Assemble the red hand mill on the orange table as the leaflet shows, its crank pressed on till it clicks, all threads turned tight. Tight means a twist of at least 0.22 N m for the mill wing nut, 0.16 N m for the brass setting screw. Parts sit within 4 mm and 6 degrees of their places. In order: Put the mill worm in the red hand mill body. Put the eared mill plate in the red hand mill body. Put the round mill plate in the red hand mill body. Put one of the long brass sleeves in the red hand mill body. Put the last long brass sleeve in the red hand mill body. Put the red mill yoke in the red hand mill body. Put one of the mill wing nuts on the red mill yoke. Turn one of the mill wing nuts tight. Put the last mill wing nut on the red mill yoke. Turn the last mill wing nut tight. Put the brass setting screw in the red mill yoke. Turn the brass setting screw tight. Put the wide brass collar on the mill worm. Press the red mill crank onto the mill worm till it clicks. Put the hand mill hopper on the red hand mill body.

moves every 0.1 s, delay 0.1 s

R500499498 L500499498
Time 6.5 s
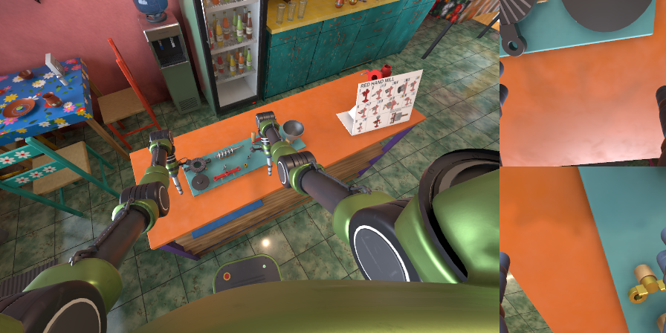C560 R522715385500600500478500598126t500425646i512574647m488574647e536629322 L414715360500600500522500402126t500575645i512426647m488426647e428629298

R496494503501497502500
R489486512503493506500
R479475522505487511500
R469465531507482515500
R462456537509477518500 L503496503502504499500
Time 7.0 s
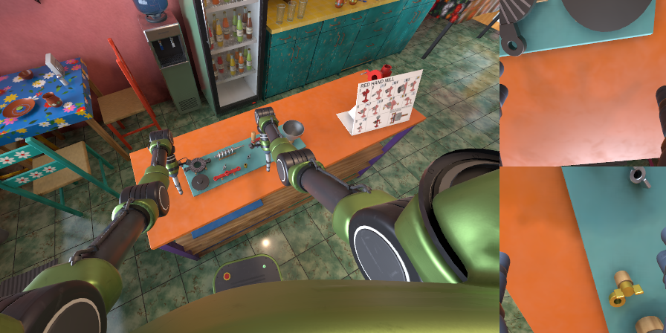C560 R516709392489599504466493594126t500425646i512574647m488574647e535626325 L414716360500600500522500402126t500575645i512426647m488426647e428629298

R460449540511473520500 L507493511504510498500
R463443541512471519500 L510490517506518499500
R468439541513469518500 L513487521506526500500
R475434540514468515500 L514486521505533501500
R481431538515468513500 L514485519503537503500
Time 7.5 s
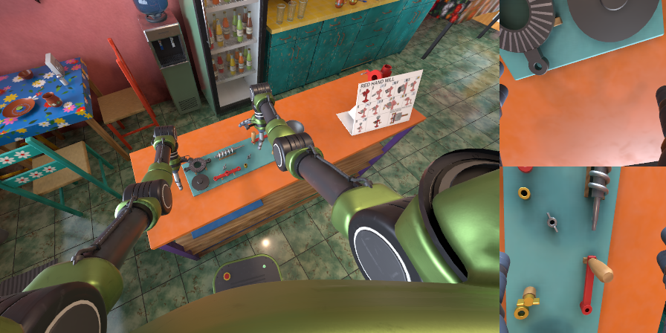C560 R500685410460591510436465569126t500425646i512574647m488574647e532616333 L418712368502600507494507400126t500575645i512426647m488426647e432628300

R489428536516467510500 L513483517502539504500
R494425534516467507500 L513480517500539505500
R501423530516467504500 L513477518499539506500
R506422528516467501500 L513473520499539506500
R511421524516467498500 L514469522498540505500
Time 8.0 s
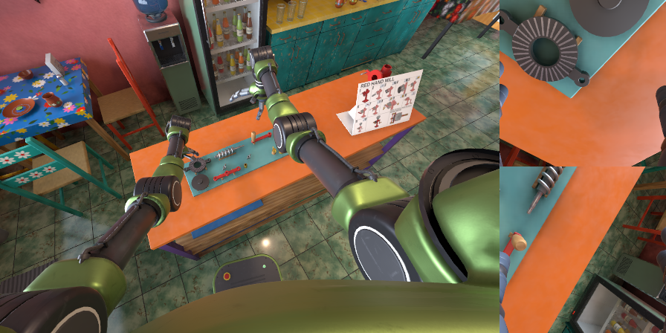C560 R497654425447585507418447522126t500425646i512574647m488574647e532604340 L423704376499600506440505420126t500575645i512426647m488426647e439626302

R514420521515467496500 L516464523497540504500
R515420517514467494500 L518459525497540503500
R516419513514467492500 L519455526497539502500
R515418509513467490500 L520451528498539501500
R513417505512467488500 L522448529499539500500
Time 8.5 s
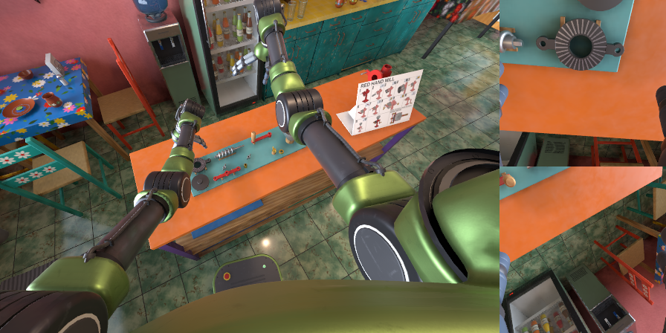C560 R503620433453589500416456469126t500425646i512574647m488574647e532589346 L431687388498600503406499467126t500575645i512426647m488426647e445623305

R508417500510467488500 L524445529499540499500
R501417494509466488500 L526442529500540498500
R491418488507465488500 L528440528501540498500
R480421483506464489500 L530440527502539497500
R470425478504463491500 L533440525504539497500
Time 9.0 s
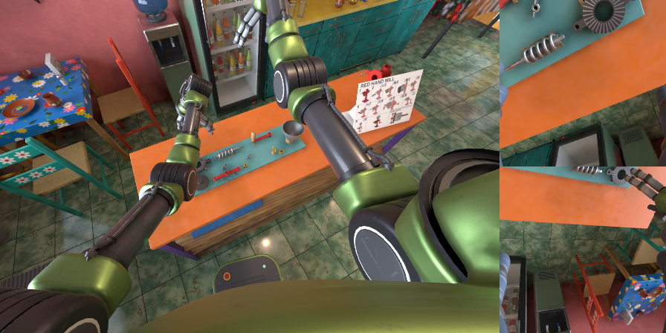C560 R503585431472596492437475426126t500425646i512574647m488574647e527570348 L443663401503600503403502525126t500575645i512426647m488426647e450618309

R461431474503463493500 L534441524505539497500
R460437473503464494500 L535442522506540498500
R463444474504467495500 L537443520506539499500
R474453479504473495500 L534447517507537501500
R487464485504480495500 L530452514507533504500
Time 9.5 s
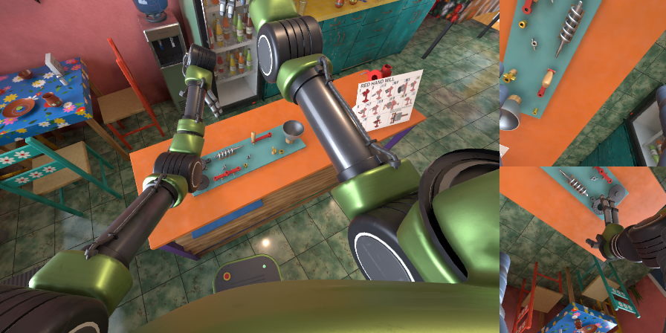C560 R489559422487598487479484404126t500425646i512574647m488574647e517551345 L458639411508599507432500574126t500575645i512426647m488426647e455612312

R496476491503488497500 L522461510506526506500
R500488495 L514471507505519507500
L506482504503511506500
hold
hold
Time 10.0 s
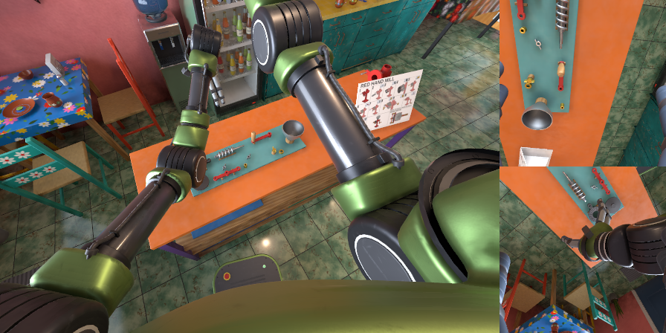C560 R487553420491599488489487401126t500425646i512574647m488574647e516547344 L464627414502599512455490589126t500575645i512426647m488426647e457609314

L500499498
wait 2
L500499498
hold
R500500496 L500499498
R500499495 L499498497
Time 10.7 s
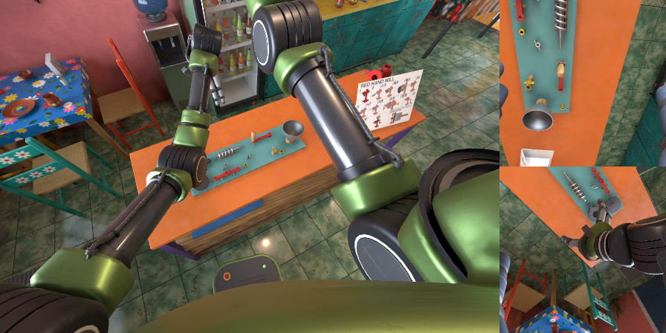C560 R487553420491599488489487401126t500425646i512574647m488574647e516547344 L464627414502599512455490589126t500575645i512426647m488426647e457609314

R500499495
hold
hold
hold
R501500497 L500500498
R501502497 L500502498
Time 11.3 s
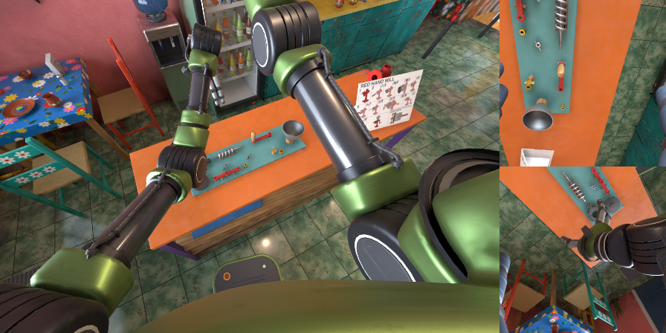C560 R488553420491599488489487401126t500425646i512574647m488574647e516548344 L464627414502599512455490589126t500575645i512426647m488426647e457609314

R500507498e500503499 L500506498e499505501
R500512498e500508499 L500512498e499511502
R500518498e500513499 L500518498e499517502
R500522497e500519499 L500522499e499520502
R500527497e500525500 L500526499e499524501
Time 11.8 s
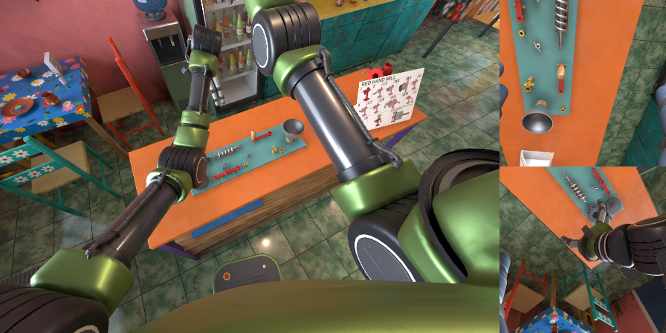C560 R488553420491599488489487401126t500425646i512574647m488574647e516549344 L464627414502599512455490589126t500575645i512426647m488426647e457610314

R500532497e500530500 L500531499e499527500
R500532498e500529500 L500531498e499527500
R500529498e500526500 L500529498e499526501
R500528497e500525500 L499527498e499525501
R500527497e500525500 L499527498e499525501
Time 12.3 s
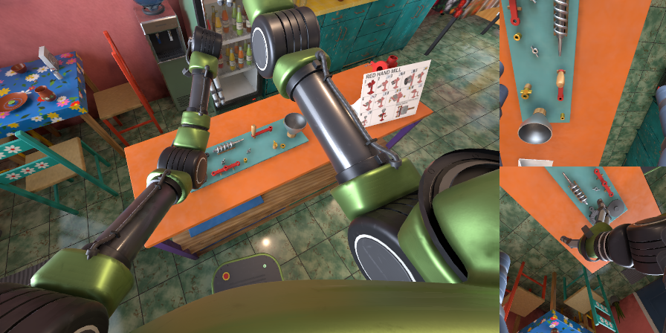C560 R488555420491599488489487401126t500425646i512574647m488574647e516551344 L464628414502599512455490589126t500575645i512426647m488426647e457611313

R500526497e500523500 L499525498e499524502
R500525498e500522500 L500525499e499524502
R500526498e500523500 L500526499e499524502
R500526498e500523500 L500526498e499524502
R500525498e500522500 L500524498e499524501
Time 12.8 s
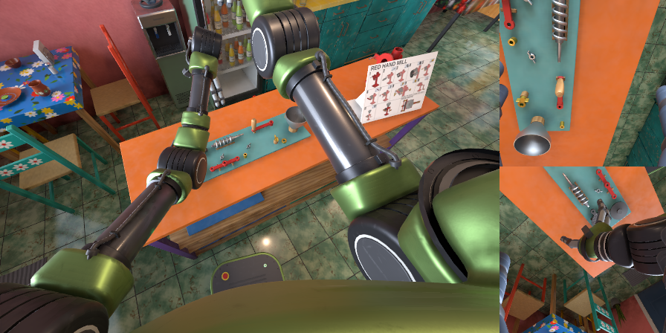C560 R488555420491599488489487401126t500425646i512574647m488574647e516551345 L464629414502599512455490589126t500575645i512426647m488426647e457611313

R500524497e500521499 L500523498e499523502
R500525497e500522500 L500525498e499524502
R500526497e500524500 L500526499e499524501
R500526498e500523500 L500526499e499524501
R500526498e500523500 L500525499e499524501
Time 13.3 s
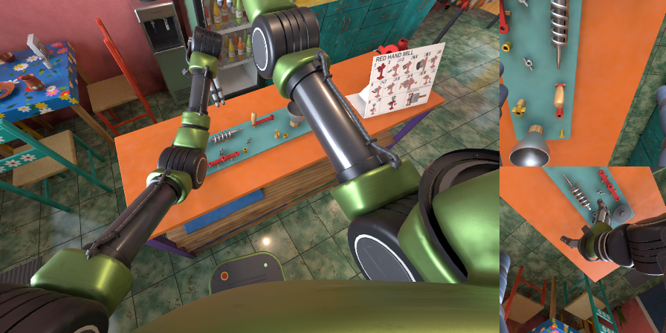C560 R487555420491599488489487401126t500425646i512574647m488574647e516551345 L464629414502599512455490589126t500575645i512426647m488426647e457611313

R500526498e500523500 L500525498e499524501
R501524498e500522500 L499524498e499523502
R501524497e500521500 L499524498e499523501
R500524497e500522500 L499524499e499523502
R500525498e500523499 L500525499e499524502
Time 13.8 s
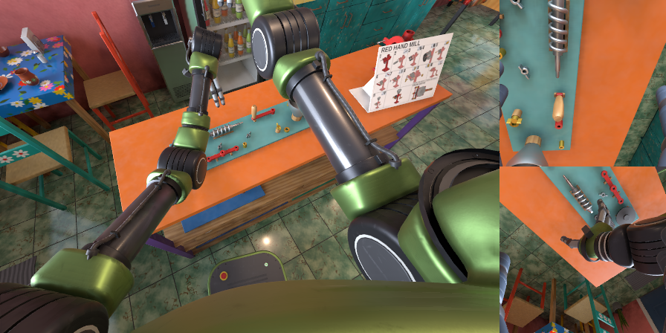C560 R488555420491599488489487401126t500425646i512574647m488574647e516551345 L464629414502599512455490589126t500575645i512426647m488426647e457611313

R500526498e500523499 L500526499e499525502
R500527498e500523499 L500526498e500526501
R500526498e500523499 L500526498e500526501
R500524498e500521499 L500523498e500524502
R500520498e501516499 L500519499e500521503
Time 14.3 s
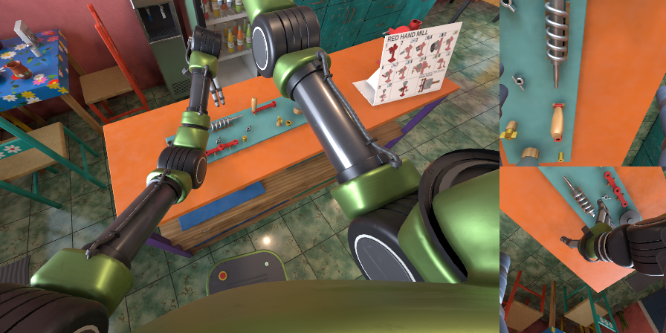C560 R488554420491599488489487401126t500425646i512574647m488574647e516550345 L464628414502599512455490589126t500575645i512426647m488426647e457611314

R500515498e500511499 L500514499e500516503
R500508497 L500509499
R500503497
hold
hold
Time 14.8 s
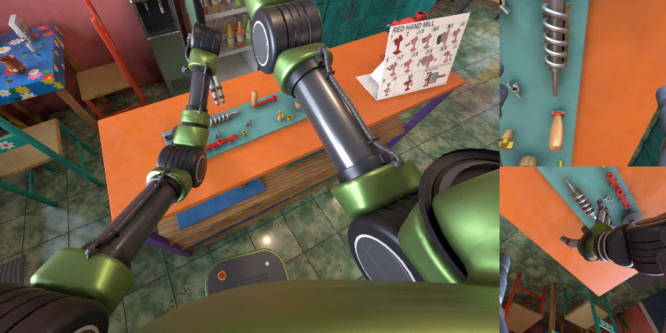C560 R488553420491599488489487401126t500425646i512574647m488574647e516548344 L464626414502599512455490589126t500575645i512426647m488426647e457609314

hold
R500501501 L499513492499501500500t500497500i500504500m500504500
R500502502500499499500 L498528484497501501500t500488500i500512500m500512500
L497542477493501501500t500488500i500512500m500512500
R500501499 L497548475490500501500t500489500i500511500m500511500
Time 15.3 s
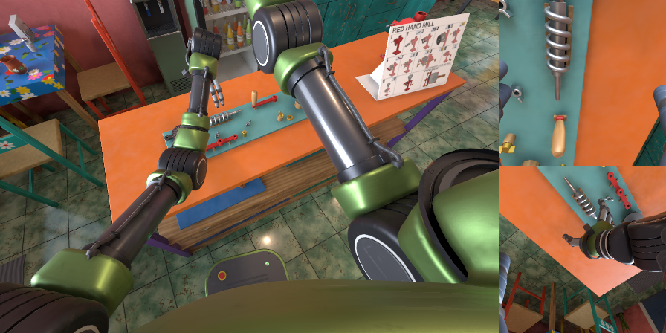C560 R488553421491599488489487401126t500425646i512574647m488574647e516546344 L464632411501600510456492589116t500567646i512434647m488434647e457614311

L498544479491500501500t500489500i500511500m500511500
L499536486494500501500t500489500i500511500m500511500
L500522493t500489500i500511500m500511500
R500500498 Lt500489500i500511500m500511500
L500503498t500489500i500511500m500511500
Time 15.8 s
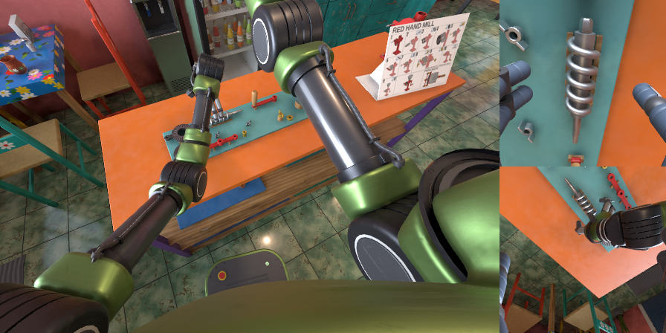C560 R488554421492599488490487401126t500425646i512574647m488574647e516546344 L463648405500600500456500590083t500551646i512451647m488451647e456619307

Lt500495500i500504500m500504500
Lt500478496i500517498m500517498
Lt500497500i500503500m500503500
Lt500480496i500516498m500516498
Lt500508501i500494500m500494500
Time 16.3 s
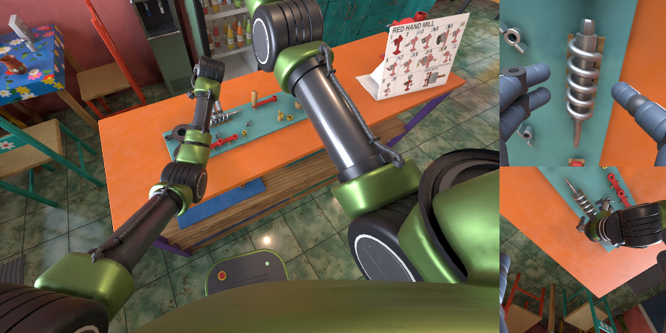C560 R487554421492599488490487401126t500425646i512574647m488574647e516546344 L463648405500600500456500590052t500534645i512465646m488465646e456619307

Li500494500m500494500
hold
hold
L499507499t500495500i500505500m500505500
L500516500t500495500i500505500m500505500
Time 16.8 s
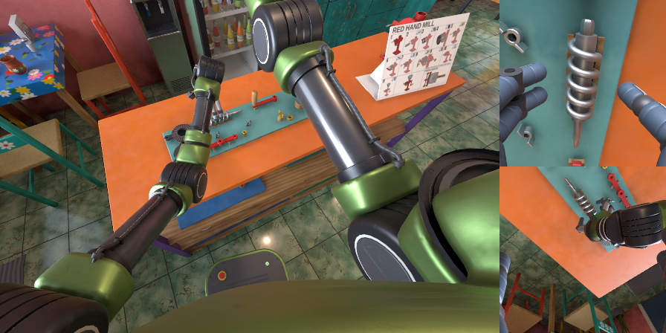C560 R487554421492599488490487401126t500425646i512574647m488574647e516546344 L463648405500600500456500590062t500540645i512461646m488461646e456619307

L500523500t500495500i500505500m500505500
L500524500t500495500i500505500m500505500
L500521499t500495500i500505500m500505500
L500517499t500495500i500505500m500505500
L500510498t500495500i500505500m500505500
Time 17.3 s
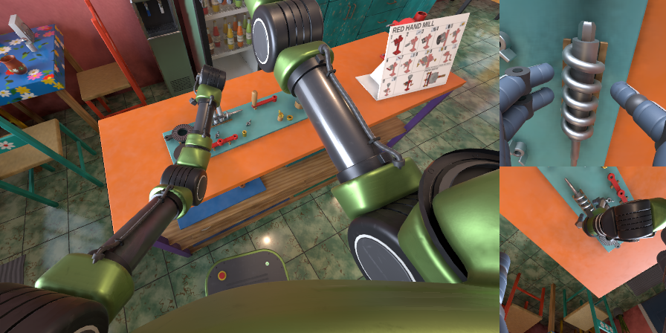C560 R487554421492599488490487401126t500425646i512574647m488574647e516546344 L463657405500600500456500590046t500532646i512469646m488469646e456621306

Lt500495500i500505500m500505500
L500501499500500500500t500495500i500505500m500505500
Lt500495500i500505500m500505500
Lt500499500i500501500m500501500
Lt500481493i500514496m500514496
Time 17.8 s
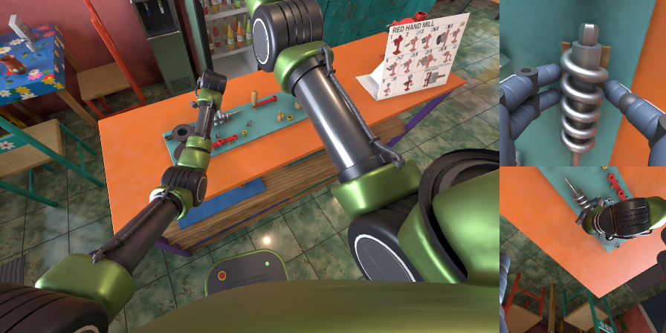C560 R487554421492599488490487401126t500425646i512574647m488574647e516546344 L463660405500600500456500590035t500526646i512474647m488474647e456621306

Lt500465481i500527489m500527489
Lt500456471i500537482m500537482
L500498498t500458473
Lt500459475i500538482m500538482
L500494498
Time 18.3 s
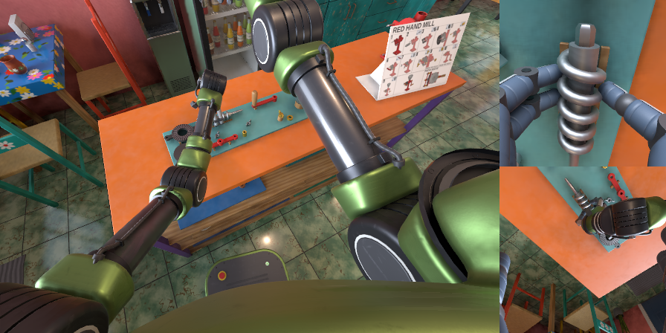C560 R487554421492599488490487401126t500425646i512574647m488574647e516546344 L463660405500600500456500590030t500522643i512474646m488475646e456621305

L500489498
L500484499
L500481499
L500482499
L500482499
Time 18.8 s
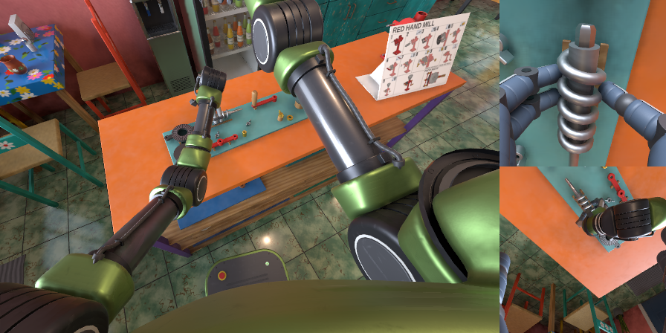C560 R487554421492599488490487401126t500425646i512574647m488574647e516546344 L463656405500600500456500590031t500522643i512475646m488474646e456620306

L500485499
hold
hold
hold
hold
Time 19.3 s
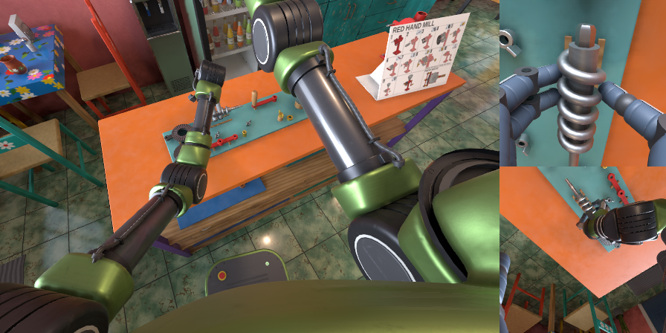C560 R487554421492599488490487401126t500425646i512574647m488574647e516546344 L463652405500600500456500590031t500522643i512475646m488474646e456619307

L498490499
R500500498 L495482499
L490473500502498500500
L485470501503497500500
L479466503504496501500
L474463504505495501500
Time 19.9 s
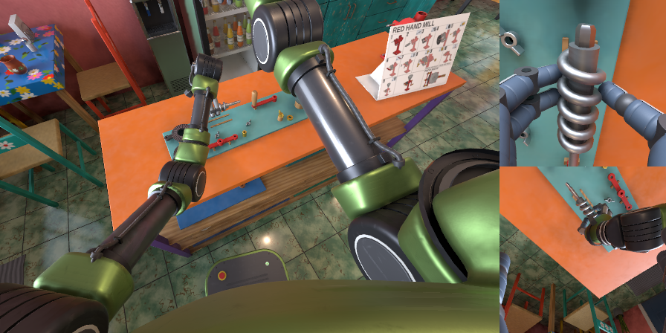C560 R487554421492599488490487401126t500425646i512574647m488574647e516546344 L460644406499600502454498589031t500522643i512475646m488474646e455618308

L469459504506493501500t500460476i500539481m500539481
L467457504506492502500
L466456503507491502500
L466455503508491502500
L466454502508491502500
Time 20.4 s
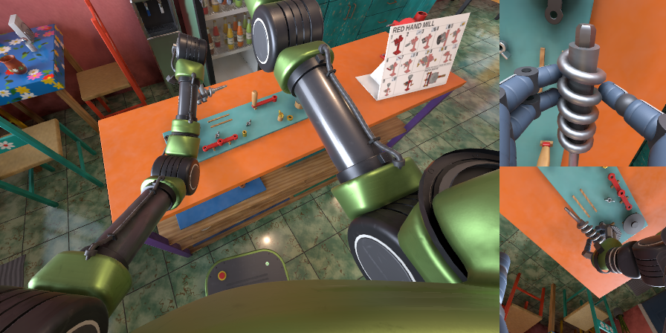C560 R487554421492599488490487401126t500425646i512574647m488574647e516546344 L446628409496599510445489583031t500522643i512475646m488475646e450614312

L467454502508490502500
L468453502509490502500
L469453501509490502500
L469452501509490503500
L470452501510489503500
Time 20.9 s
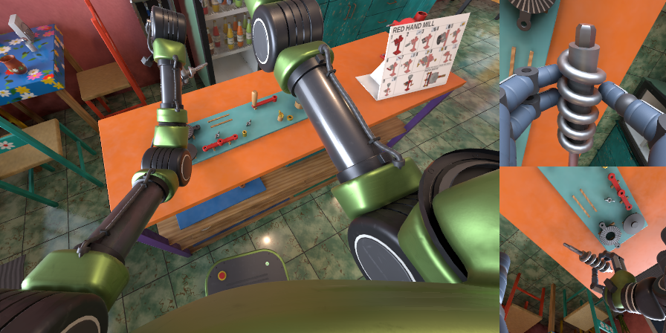C560 R487554421492599488490487401126t500425646i512574647m488574647e516546344 L432609410491597522434478572030t500522643i512475646m488475646e446608315

L470454502510489503500
L471457502510490502500
L474461502510491502500
L476465501509492502500
L479470500507493502500t500460477m500539480
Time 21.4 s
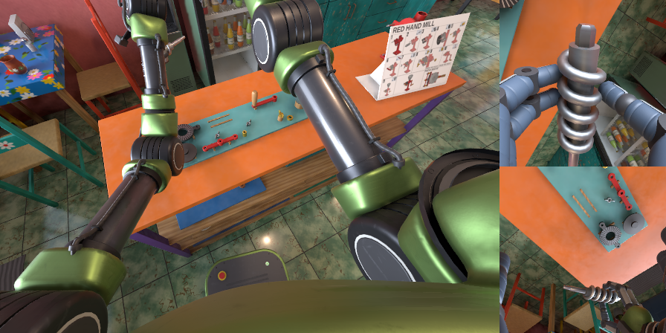C560 R487554421492599488490487401126t500425646i512574647m488574647e516546344 L420591412484593533426466558030t500522643i512475646m488474646e442602319

L482474499506494502500
L486480498505495501500
L489484497504496501500
L494489497
L497493497
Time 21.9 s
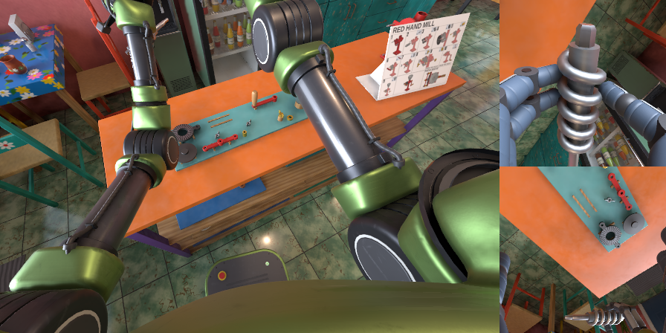C560 R487554421492599488490487401126t500425646i512574647m488574647e516546344 L413582413479590538422461549031t500522643i512475646m488475646e440599320

hold
hold
hold
hold
B502495498
B504486494
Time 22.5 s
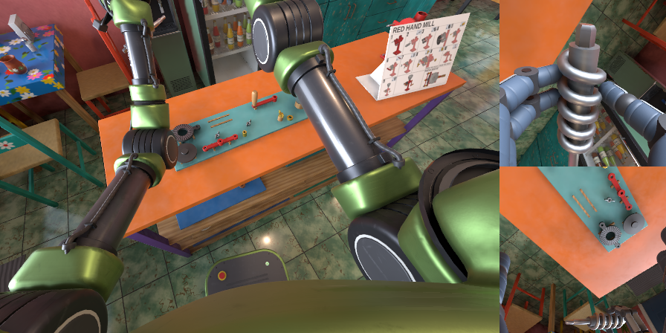C560 R488554421492599488490487401126t500425646i512574647m488574647e517546344 L412582413478590539422460548031t500522643i512475646m488475646e441599320

B507475490
Lt500461478i500539480 B510465486
B513456482
B514449479
B515444477
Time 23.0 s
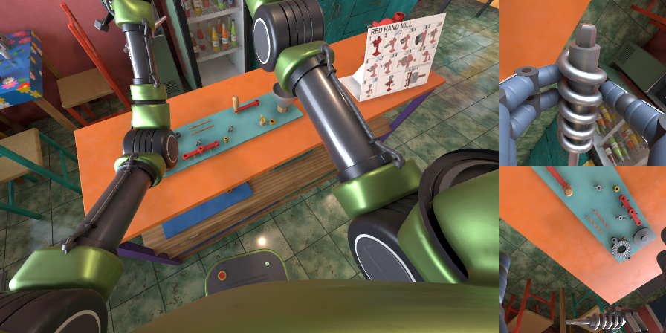C560 R488554421492599488490487401126t500425646i512574647m488574647e517546344 L413582413478590538422460549031t500522644i512475646m488475646e441599320

L500497497 B516440476
B517437475
B518436474
B518437473
B517439474
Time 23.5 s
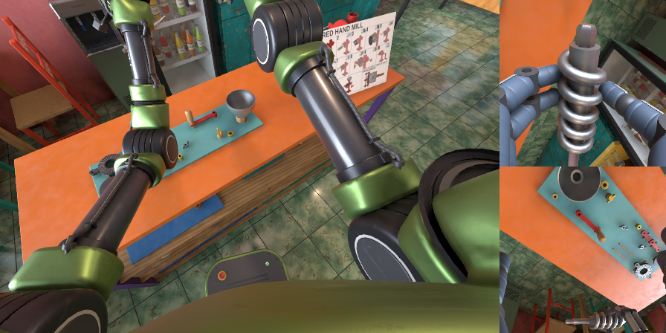C560 R487554421492599488490487401126t500425646i512574647m488574647e516546344 L412582412478590538422460548031t500522644i512475646m488475646e440599320

B515442476
B514448479
B513456482
B511464485
B508473489
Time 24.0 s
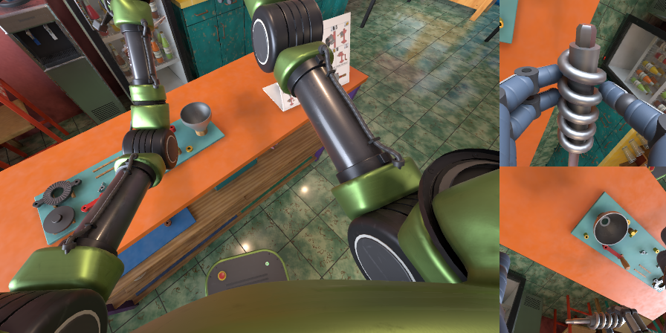C560 R487554421491599488490487401126t500425646i512574647m488574647e515546343 L412582412478590538422460548031t500522644i512475646m488475646e439599319

B505483493
B502492496
B503495497
B509491495
B516483492
